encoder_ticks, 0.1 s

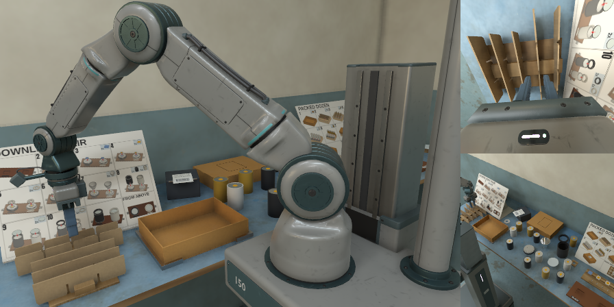R joints 47 43 -8 90 7 48 -57, 406 -447 92, 0 1 -100, -2 -100 -1, 26. Torso joints 519. Base. Camera 468 363 469, -53 -80 -27, -83 56 -3
2582,2533,1958,3075,2132,2596,1402,26,519,0,0,2048

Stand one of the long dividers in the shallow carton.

2582,2536,1959,3076,2132,2590,1403,26,519,0,0,2048
